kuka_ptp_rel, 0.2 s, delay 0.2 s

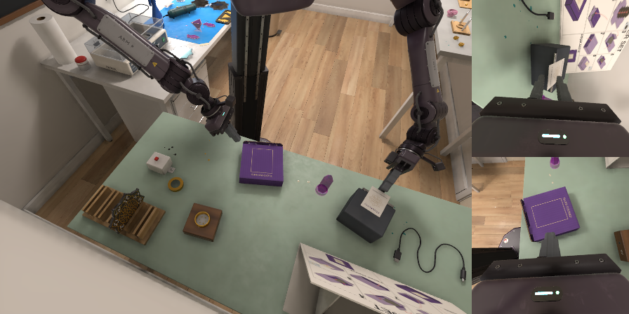R joints 7 76 -70 122 -6 -17 -141, 290 -171 136, 33 48 -81, 83 -56 1, 0. L joints 38 38 -72 42 -17 43 -55, 583 237 85, 48 -75 -46, 25 -39 89, 24. Torso joints 927. Base. Camera 783 -311 757, -55 15 -82, 28 96 -1

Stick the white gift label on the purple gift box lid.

L: PTP_REL {A1 0.17, A2 -0.13, A3 -0.02, A4 0.03, A5 -0.09, A6 -0.17, A7 0.12}
L: GRIP(0.0)
